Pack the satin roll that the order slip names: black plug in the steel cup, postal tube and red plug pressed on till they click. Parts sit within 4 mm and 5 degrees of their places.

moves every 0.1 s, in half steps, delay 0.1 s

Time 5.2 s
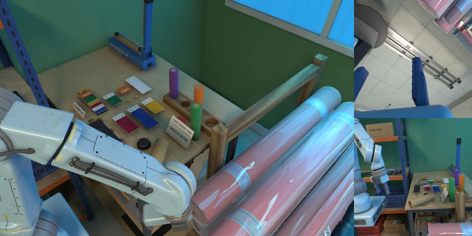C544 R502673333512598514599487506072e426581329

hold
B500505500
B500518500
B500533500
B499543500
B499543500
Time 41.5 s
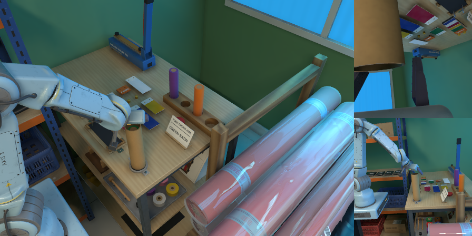C544 R455674428499577564400500498072e412582353

R550482571486506502500
R559502575478510504500
R555514576474512502500
R553528574470514503500
R550544571468514503500
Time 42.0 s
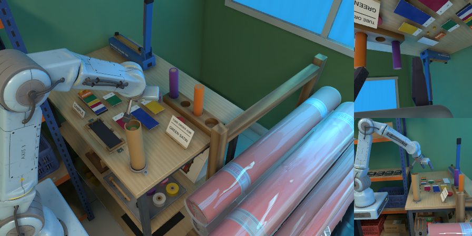C544 R467670447500585552400498504072e424586365

R547558561468514503500
R543568554470514503500
R540578548472514503500
R538582542474512502500
R537584540474512502500
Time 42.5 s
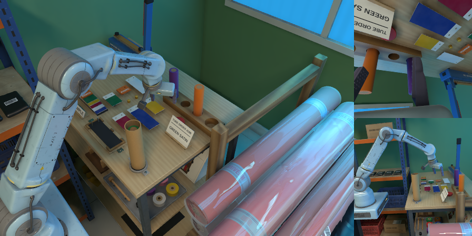C544 R480685463501597526402496517072e436601391

R537586536476512502500
R534588535476510502500
R534588533476510502500
R529582530480510503500
R524572524484508503500
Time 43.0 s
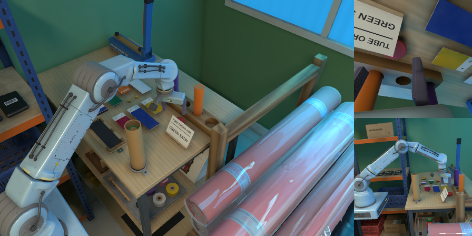C544 R490709473499600502404499528072e444626413

R517554515488506500500
R510536509
R502516502
R502504500500500500500
R500500500
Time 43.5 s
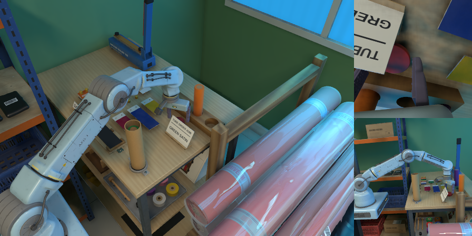C544 R494722477498600494405500532072e448641421

hold
hold
R502510500
R506522501
R508528501
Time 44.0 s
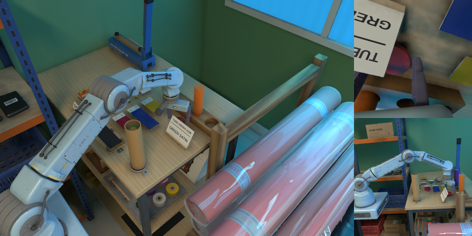C544 R494723477498600493405500532072e448642421

R506524499
R504512497
hold
hold
R500500500500500500460
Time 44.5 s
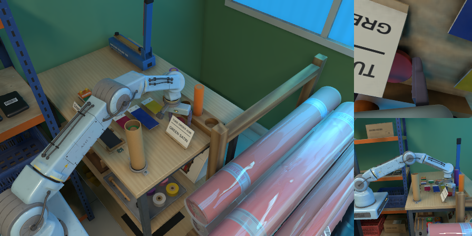C544 R495727477498600493405500532072e449645421

R500500500500500500460
R500500500500500500460
R500500500500500500460
R500500500500500500490
R500500500500500500490
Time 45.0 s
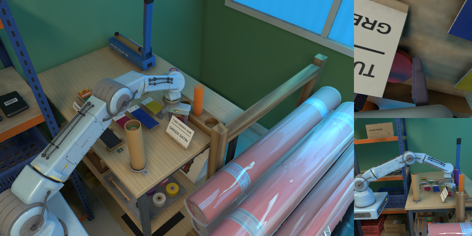C544 R495727477498600493405500532056e449645421

R500500500500500500490
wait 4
R498488502
R495474505502496500500
R482458511503486495500
R469450519505476491500
R456444526504470489500
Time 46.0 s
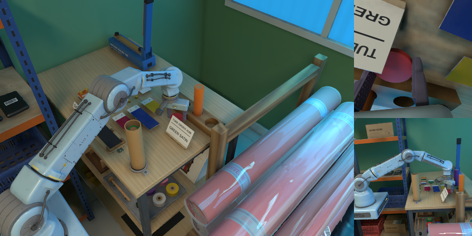C544 R492719479502600496403503523056e445638421

R451442524507468491500
R447438523507464491500
R445436521507462491500
R438432518509462490500
R435428509509464492500
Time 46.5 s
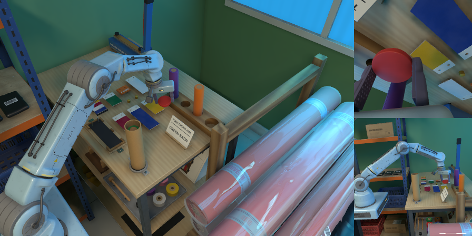C544 R479704485510599503401511493056e437626418

R433424497507468495500
R427422488506470499500
R426424470503476504500
R429430453502482510500
R436442436498492514500
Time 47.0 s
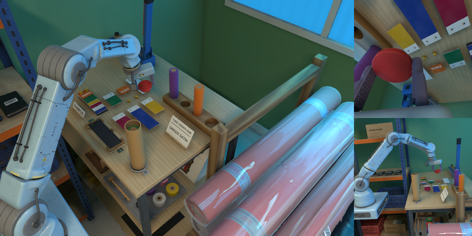C544 R459684482510599512406514468056e426608407

R444450420497500517500
R451458411495504519500
R461462403493502519500
R475466397490494516500
R486470395490486512500
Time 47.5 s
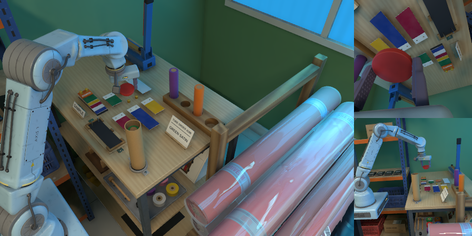C544 R446672459495599509406499466056e419593387

R501476394491476506500
R513482398492468501500
R524486411493464497500
R530490422495464493500
R531494432497464492500
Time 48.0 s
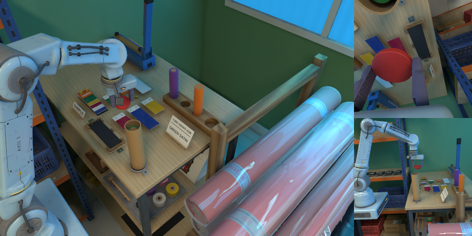C544 R447666433493600500419495442056e414585369

R532496438496464490500
R535498445496464490500
R536500447496464490500
R533500456498468490500
R527502465499474492500
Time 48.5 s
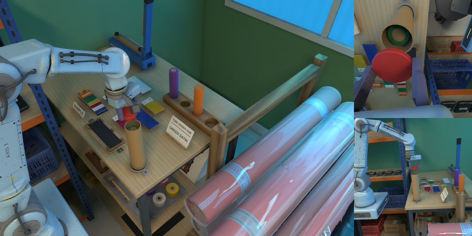C544 R456666417502600497442499418056e410582360

R516506477499482494500
R509514490
R504510497
R502504500500500500500
hold
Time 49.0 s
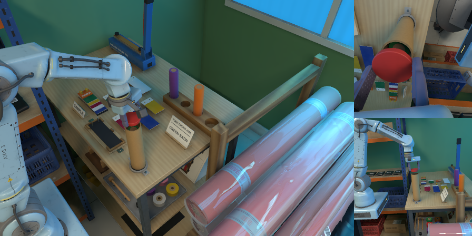C544 R459668413506600497451500413056e409582358

hold
R500508502
R500518502
R500522502
R500520500
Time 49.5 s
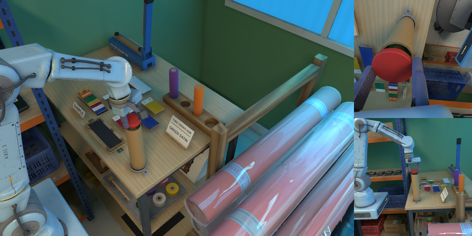C544 R459670413506600497452500413056e410582359

R500518500
R500518500
R500518500498500500500
R500516500
R500516500498500502500
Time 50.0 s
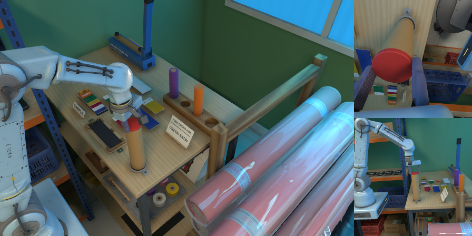C544 R459675413506600496451500413056e412583361

R499518496494500503500
R500524498
R500528498493500505500
R499530496
hold
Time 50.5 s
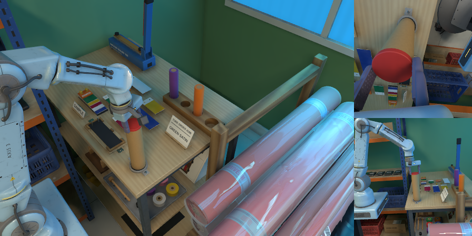C544 R460675413507600497451501413056e412583361

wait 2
R500532498491500506500
R500534498
R500536498491498506500
R499536496491498506500
hold
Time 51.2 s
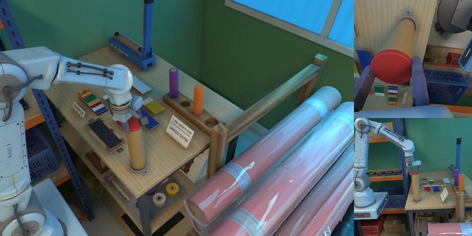C544 R460676413507600497451500413057e412583362

hold
hold
R500524498493500505500
R500516498494500503500
R500508498498500500500
R500502500500500500516
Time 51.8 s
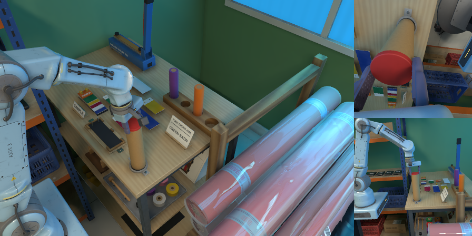C544 R460676413507600496452500412056e412583361

R500500500
hold
hold
R500498500
R497490496
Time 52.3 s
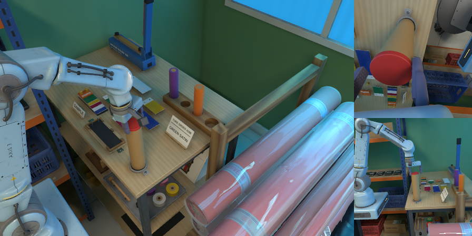C544 R459676413507600496452500412072e412583361

R497478492
R502460500
R512452510
R517470517
R519492517
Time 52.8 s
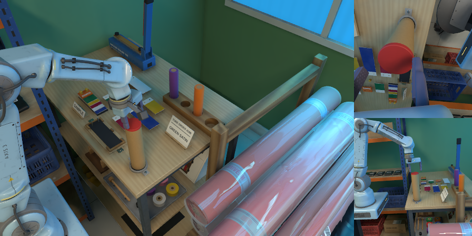C544 R461668414507600496452500412072e410582360

R514502512
R505502505
hold
hold
R500502500500500500460
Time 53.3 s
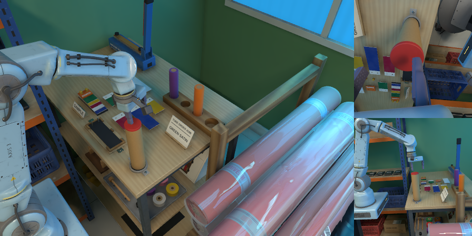C544 R463667416507600496452500412072e412583361

R500500500500500500460
R500500500500500500460
R500500500500500500462
hold
hold
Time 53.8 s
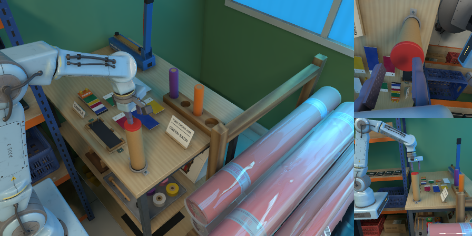C544 R463668416507600496452500412035e412583361

R500502500
R500510500
R500518500
R500522500
R500522500
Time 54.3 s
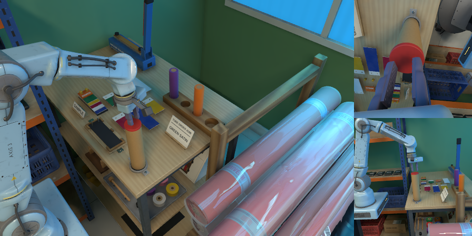C544 R463669416507600496452500412024e413583362

R500520498
R500518500498500498500
R500520500
R500526500
R502532498496500503500
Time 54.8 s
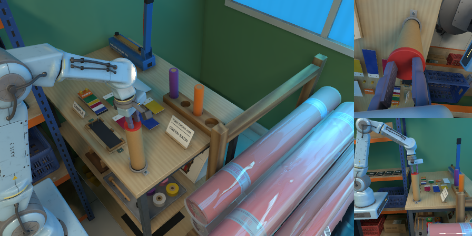C544 R463673416508600496452500412024e414583363

R502538498
hold
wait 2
R502542500
R502546498494500501500
hold
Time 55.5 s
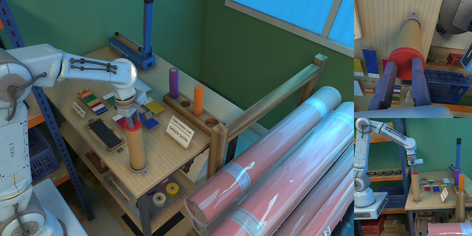C544 R463673416508600496452501412024e414583363

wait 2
R500536500
R500524500496500501500
R500514498498500500500
R500502498500500500500
R500492500
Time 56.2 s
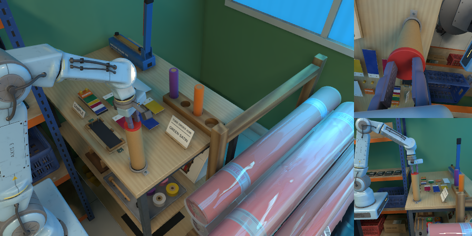C544 R463673416508600496452501412024e413583362

R500480500
R500474500500498498500
R502474500499496494540
R502480500496488488540
R502484500495480485540
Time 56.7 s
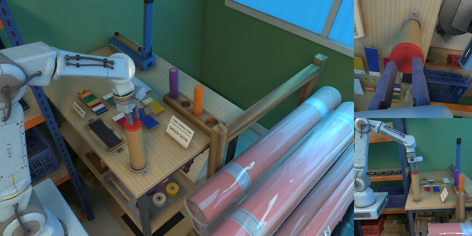C544 R463668415510599496453501412025e411583361

R504490499495476481538
R506494499494474477500
R506496497494472475500
R503496495494470475500
R502500488494470475500
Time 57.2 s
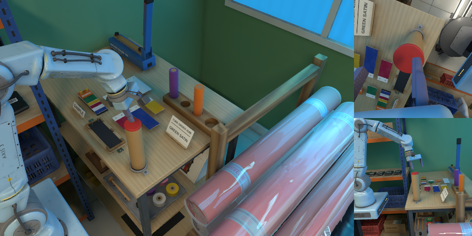C544 R464665415529595495474503403072e406581358

R499506482494472477500
R499508484496476478500
R500510488497478482500
R501514494496486488500
R502516498497494494500
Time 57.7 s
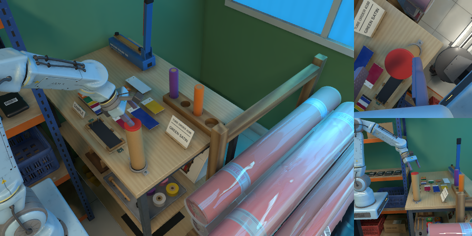C544 R464666411549587500499501400072e400580353

R500512502500498498500
R500504500
hold
hold
R500514500
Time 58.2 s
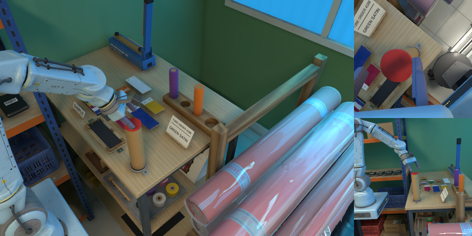C544 R464668411551586501502500400072e401580354

R500526500
R501528504
R499522506
R499514504
hold
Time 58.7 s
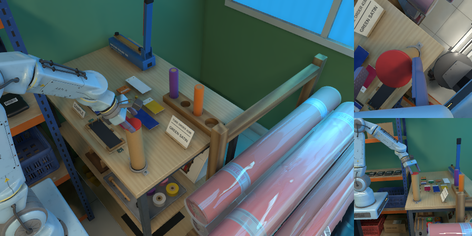C544 R464674412551586501502500400072e403581357

R500500500
R500500502500500498460
R500500502500500498460
R500500500500500500460
R500500498500500500460
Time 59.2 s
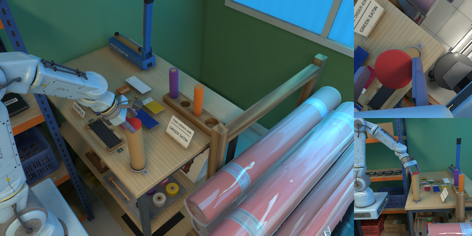C544 R464674412552585501502500400063e404581357

R500500500500500500490
R500500500500500500490
R500500500500500500490
hold
hold
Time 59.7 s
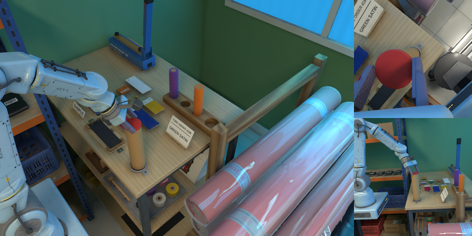C544 R464674412552586501502500400056e404581357

hold
hold
R500498500
R500496500
R500494500
R500492500
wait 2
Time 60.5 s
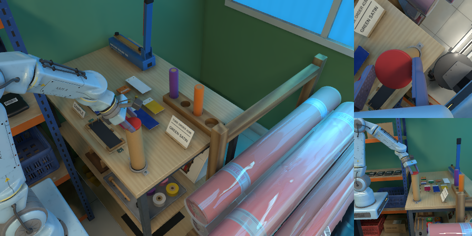C544 R464673412552586501502500400056e403581356

hold
R500486500
R502474500
R517468503500504500500
R537474512500506500500
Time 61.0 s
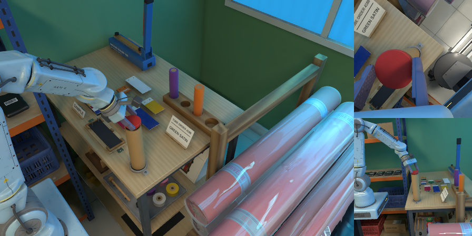C544 R464670412552585501502500400056e402581355

R566494519500508500500
R587516524500508500500
R600532528500506500500
R600536530500506498500
R598536528500506498500
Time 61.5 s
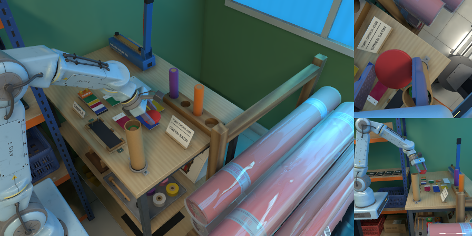C544 R483670417551586497495500400056e414584364

R600538528
R600540528500504500500
R600540528
R600540530502504498500
R598540530502506498500
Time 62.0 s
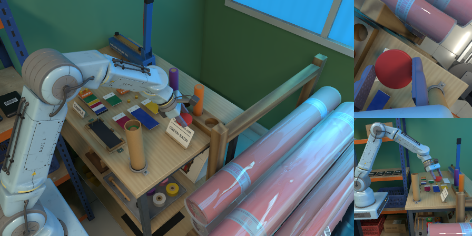C544 R510680425551586494491499400056e435595378

R596540530
R596540530500504500500
R588536528500504500500
R575532526500504498500
R549530516
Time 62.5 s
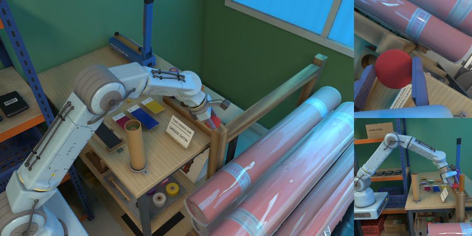C544 R535691432551586492486499401056e455612388

R522526509
R505512503
hold
hold
hold
hold
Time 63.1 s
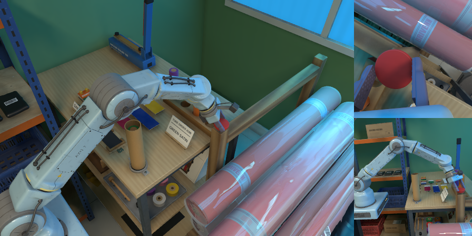C544 R542696434552585492485499401056e460619391

R500502500
R500506500
R500508500
R500510500
R500510500
R500510500
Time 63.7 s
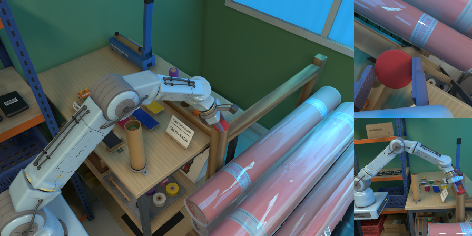C544 R542698434552585492485499401056e460620391

R500508500
R500510500
R500500500500500500500
hold
hold
